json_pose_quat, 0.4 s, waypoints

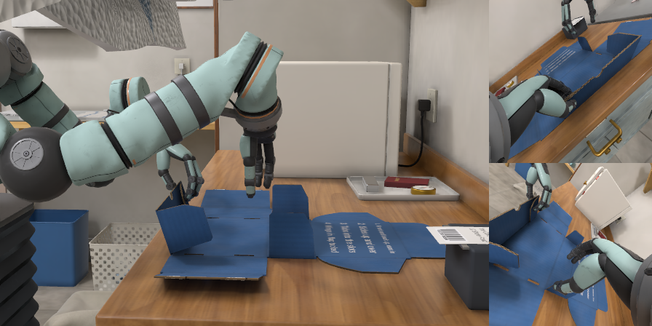R 602 -95 109, -3 3 -100, 21 98 3, 49, tips 13 9 104, 18 70 105, 4 71 105. L 448 74 53, -2 -26 -97, -99 15 -2, 5, tips 15 -46 99, 18 -65 105, 4 -63 104. Base. Camera 645 -1000 298, -7 98 -17, 100 7 0
{"right": {"position": [0.602, -0.095, 0.109], "rotation": [0.014, -0.103, -0.994, -0.014], "gripper": 0.049, "thumb": [0.013, 0.009, 0.104], "index": [0.018, 0.070, 0.105], "middle": [0.004, 0.071, 0.105]}, "left": {"position": [0.448, 0.074, 0.053], "rotation": [0.092, 0.647, -0.751, 0.092], "gripper": 0.005, "thumb": [0.015, -0.046, 0.099], "index": [0.018, -0.065, 0.105], "middle": [0.004, -0.063, 0.104]}, "base": [0.000, 0.000, 0.000]}

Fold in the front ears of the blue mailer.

{"right": {"position": [0.625, -0.100, 0.090], "rotation": [-0.005, 0.000, -1.000, 0.000], "thumb": [0.013, 0.008, 0.104]}, "left": {"position": [0.447, 0.073, 0.048], "rotation": [0.100, 0.646, -0.752, 0.084], "gripper": 0.000, "thumb": [0.017, -0.072, 0.077], "index": [0.017, -0.046, 0.101], "middle": [0.004, -0.044, 0.098]}}
